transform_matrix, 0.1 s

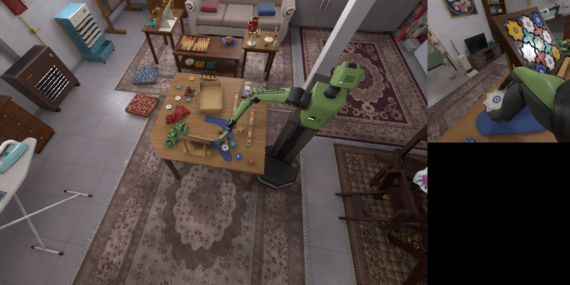R 365 -526 101, 57 51 -65, 67 -74 0, 32, tips 15 15 124, 16 80 125, 6 45 63, -11 43 56. Base. Camera 1043 -245 1482, -42 -25 -87, -46 89 -3
matrix: 0.483 0.668 0.566 0.365 0.430 -0.744 0.511 -0.526 0.763 -0.003 -0.647 0.101; gripper: 0.032; thumb: 0.015 0.015 0.124; index: 0.016 0.080 0.125; middle: 0.006 0.045 0.063; ring: -0.011 0.043 0.056
base: 0.000 0.000 0.000

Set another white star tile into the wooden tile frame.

matrix: 0.485 0.668 0.565 0.367 0.430 -0.744 0.511 -0.526 0.761 -0.005 -0.649 0.101; gripper: 0.017; thumb: 0.017 0.033 0.121; index: 0.017 0.062 0.122; middle: 0.006 0.044 0.063
base: -0.020 0.000 -0.034
